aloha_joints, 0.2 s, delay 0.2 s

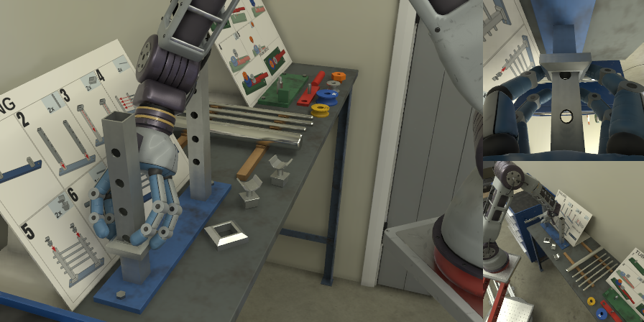R joints 39 32 115 57 49 135, 764 -186 96, 40 50 -77, -77 63 1, 52, tips 18 -31 147, 18 37 147, -18 25 146, -18 -25 146. Torso joints 419. Base. Camera 819 445 539, -30 -83 -47, -94 34 0
[0.678, 0.565, 2.014, 0.998, 0.861, 2.361, 0.41, 0.018, -0.031, 0.147, 0.018, 0.037, 0.147, -0.018, 0.025, 0.146, -0.018, -0.025, 0.146, 0.419, 0.000, 0.000, 0.000]

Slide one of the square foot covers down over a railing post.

[0.679, 0.676, 2.022, 1.093, 0.798, 2.221, 0.29, 0.018, -0.023, 0.145, 0.018, 0.025, 0.145, -0.018, 0.020, 0.145, -0.018, -0.021, 0.145, 0.419, 0.000, 0.000, 0.000]
